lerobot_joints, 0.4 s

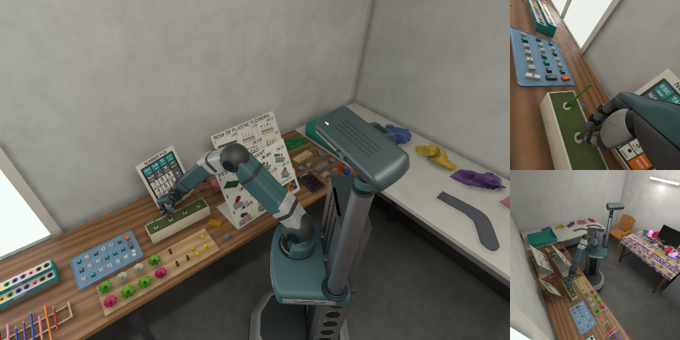R joints 22 38 100 5 0, 638 -217 108, 0 0 -100, 93 -37 0, 3, tips 15 38 125, 24 56 125, 6 55 125. Torso joints 625. Base. Camera 151 690 1192, 6 -75 -66, -100 -6 -3
{"j1.pos": 21.9, "j2.pos": 37.8, "j3.pos": 99.9, "j4.pos": 5.3, "j5.pos": -0.3, "grip.pos": 3, "thumb_x.pos": 14.8, "thumb_y.pos": 37.7, "thumb_z.pos": 124.7, "index_x.pos": 24.0, "index_y.pos": 55.8, "index_z.pos": 125.4, "middle_x.pos": 6.2, "middle_y.pos": 55.1, "middle_z.pos": 125.2, "t1.pos": 624.7, "forward.pos": 0.0, "left.pos": 0.0, "turn_left.pos": 0.0}

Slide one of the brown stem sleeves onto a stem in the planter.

{"j1.pos": 21.9, "j2.pos": 38.0, "j3.pos": 99.9, "j4.pos": 5.0, "j5.pos": -0.3, "grip.pos": 0, "thumb_x.pos": 15.3, "thumb_y.pos": 41.7, "thumb_z.pos": 123.7, "index_x.pos": 23.4, "index_y.pos": 53.2, "index_z.pos": 124.9, "middle_x.pos": 5.7, "middle_y.pos": 53.1, "middle_z.pos": 123.9, "t1.pos": 624.7, "forward.pos": -0.1, "left.pos": 0.0, "turn_left.pos": 0.0}
